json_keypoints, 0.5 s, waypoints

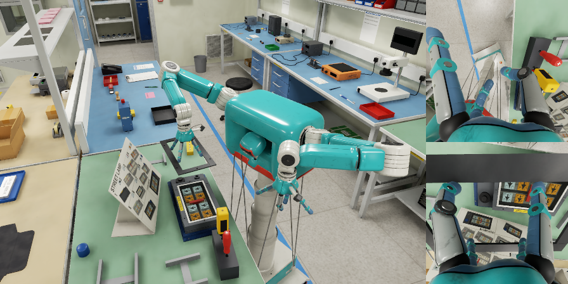R 329 -231 253, -1 -1 -100, 87 50 -1, 126, tips 0 -76 119, 76 0 123, 0 78 122, -79 0 121. L 304 338 310, -1 0 -100, 94 34 -1, 22, tips 0 18 123, 95 0 110, 0 -18 124, -96 0 108. Base. Camera 978 828 1071, -52 -67 -53, -78 62 -3
{"right": {"points": [330.7, -230.9, 372.5, 266.1, -268.1, 253.4, 392.6, -194.9, 251.6], "thumb": [0.0, -75.6, 119.2], "index": [76.0, 0.0, 122.8], "middle": [0.0, 78.2, 121.7], "ring": [-79.4, 0.0, 121.0]}, "left": {"points": [305.9, 338.3, 429.9, 323.9, 345.5, 309.6, 284.4, 331.1, 310.2], "thumb": [0.0, 17.5, 123.3], "index": [94.7, 0.0, 109.9], "middle": [0.0, -17.9, 123.6], "ring": [-96.4, 0.0, 108.3]}, "base": [0.0, 0.0, 0.000]}

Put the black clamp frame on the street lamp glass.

{"right": {"points": [328.1, -230.7, 374.2, 264.0, -267.8, 255.0, 390.1, -194.9, 253.5], "thumb": [0.0, -84.6, 115.5], "index": [96.1, 0.0, 101.1], "middle": [0.0, 96.2, 101.7], "ring": [-95.3, 0.0, 102.1]}, "left": {"points": [303.4, 338.1, 430.7, 321.9, 345.2, 310.5, 282.1, 330.7, 311.0], "thumb": [0.0, 16.8, 123.3], "index": [96.8, 0.0, 107.9], "middle": [0.0, -18.0, 123.7], "ring": [-95.9, 0.0, 108.9]}, "base": [-2.3, 3.9, -0.160]}
